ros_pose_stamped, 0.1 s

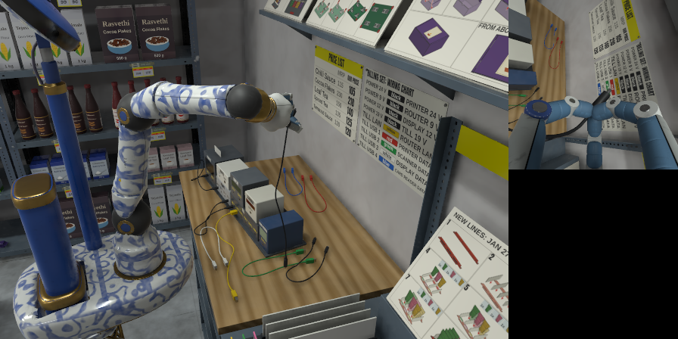R 477 -185 1421, 74 52 -43, 67 -59 45, 1, tips 0 -8 134, 5 3 131, -8 7 134. Base. Camera -29 -1042 1790, 37 80 -46, 90 -43 -2
pose: {position: {x: 0.4768, y: -0.1846, z: 1.4215}, orientation: {x: -0.714, y: -0.455, z: -0.532, w: 0.022}}
gripper: {position: 0.0006}
thumb: {thumb_x: 0.0000, thumb_y: -0.0085, thumb_z: 0.1340}
index: {index_x: 0.0049, index_y: 0.0034, index_z: 0.1312}
middle: {middle_x: -0.0080, middle_y: 0.0067, middle_z: 0.1342}
base: {forward: 0.0000, left: 0.0000, turn_left: 0.000}

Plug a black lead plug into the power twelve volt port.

pose: {position: {x: 0.4774, y: -0.1848, z: 1.4244}, orientation: {x: -0.716, y: -0.450, z: -0.533, w: 0.018}}
gripper: {position: 0.0001}
thumb: {thumb_x: 0.0000, thumb_y: 0.0011, thumb_z: 0.1272}
index: {index_x: -0.0021, index_y: -0.0015, index_z: 0.1258}
middle: {middle_x: 0.0025, middle_y: -0.0013, middle_z: 0.1251}
base: {forward: -0.0001, left: -0.0002, turn_left: 0.000}
